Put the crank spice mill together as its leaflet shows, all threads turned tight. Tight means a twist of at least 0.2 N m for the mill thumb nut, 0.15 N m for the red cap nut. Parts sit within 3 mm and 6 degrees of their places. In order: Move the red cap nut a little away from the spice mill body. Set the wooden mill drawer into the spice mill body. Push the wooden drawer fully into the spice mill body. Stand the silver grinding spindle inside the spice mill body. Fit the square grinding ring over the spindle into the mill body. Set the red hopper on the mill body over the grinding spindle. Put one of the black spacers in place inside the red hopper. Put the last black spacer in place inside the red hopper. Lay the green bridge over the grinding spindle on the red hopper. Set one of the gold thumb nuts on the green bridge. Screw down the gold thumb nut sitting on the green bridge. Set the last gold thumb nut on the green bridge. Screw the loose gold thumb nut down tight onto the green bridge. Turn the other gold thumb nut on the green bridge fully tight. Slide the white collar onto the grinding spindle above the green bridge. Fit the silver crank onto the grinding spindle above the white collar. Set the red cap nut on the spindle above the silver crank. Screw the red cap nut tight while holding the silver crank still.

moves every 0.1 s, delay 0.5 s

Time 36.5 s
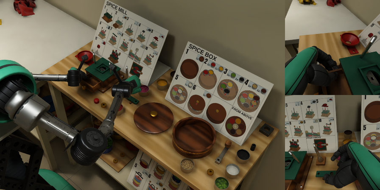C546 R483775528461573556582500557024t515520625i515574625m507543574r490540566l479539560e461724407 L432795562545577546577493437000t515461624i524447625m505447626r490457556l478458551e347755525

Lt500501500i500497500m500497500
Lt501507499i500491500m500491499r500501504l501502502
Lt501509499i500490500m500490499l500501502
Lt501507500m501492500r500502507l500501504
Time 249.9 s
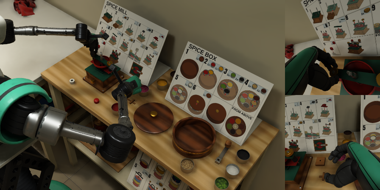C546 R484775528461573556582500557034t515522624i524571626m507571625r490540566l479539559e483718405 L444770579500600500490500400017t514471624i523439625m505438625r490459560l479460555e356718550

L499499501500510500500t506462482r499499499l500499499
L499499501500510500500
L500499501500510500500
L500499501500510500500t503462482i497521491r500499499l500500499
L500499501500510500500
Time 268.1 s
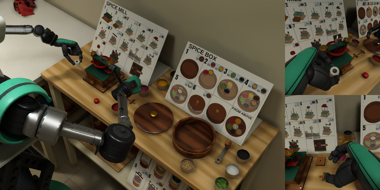C546 R484775528462573556582499557034t515522624i524571626m507571625r490540566l479539559e483718405 L426770564536575444415502447010t515470624i515435625m506455562r490458556l478458551e310717550

L533494506
L522503504501501500500
hold
hold
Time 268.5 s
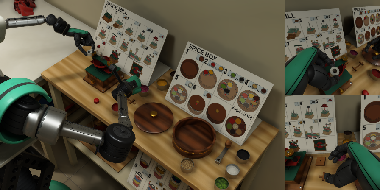C546 R484775528462573556582500557034t515522624i524571626m507571625r490540566l479539559e483718405 L444758568535574443413503450010t515470624i515435625m506455562r490458556l478458551e328717554

hold
hold
L500500500
hold
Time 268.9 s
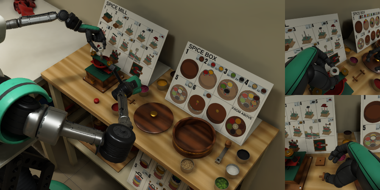C546 R484775528462573556582500557034t515522624i524571626m507571625r490540566l479539559e483718405 L454757570534575443412504452010t515470624i515435625m506455562r490458556l478458551e338718553

L500501500499500500500
L499503500496501500500
L498505500495501500500
L499507500
L500510500
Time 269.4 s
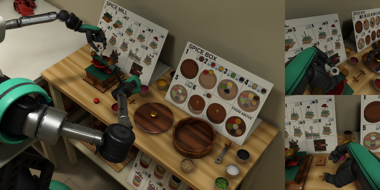C546 R484775528462573556582499557034t515522624i524571626m507571625r490540566l479539559e483718405 L454757570534575444412504452010t515470624i515435625m506455562r490458556l478458551e338718553

L500513499
L500515499e502502499
L499514500e502502500
L499511500e502503499
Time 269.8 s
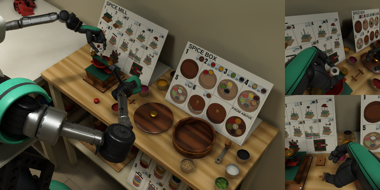C546 R484775528462573556582499557034t515522624i524571626m507571625r490540566l479539559e483718405 L454758570534572440412502453010t515470624i515435625m506455562r490458556l478458551e339719553

L499509500
L500505500
hold
hold
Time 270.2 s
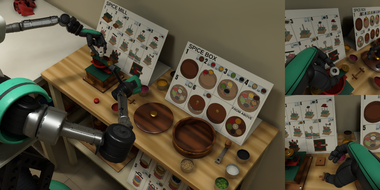C546 R484775528462573556582500557034t515522624i524571626m507571625r490540566l479539559e483718405 L454764570534572440412502453010t515470624i515435625m506455562r490458556l478458551e340720552

hold
L500501500500500501500
L500503500
L500506499500500501500
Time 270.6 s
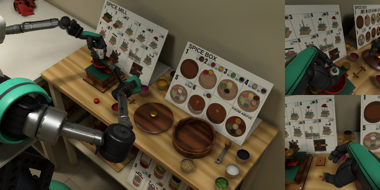C546 R484775528462573556582500557034t515522624i524571626m507571625r490540566l479539559e483718405 L454766570534572440412502453010t515470624i515435625m506455562r490458556l478458551e341722551

L500507499
L500507500
L500506500
L499504500
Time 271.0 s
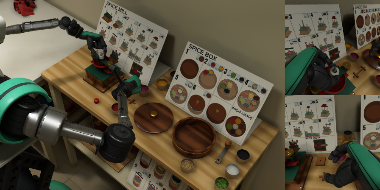C546 R484775528462573556582500557034t515522624i524571626m507571625r490540566l479539559e483718405 L454767570533572440412501453010t515470624i515435625m506455562r490458556l478458551e341722551

hold
hold
hold
hold
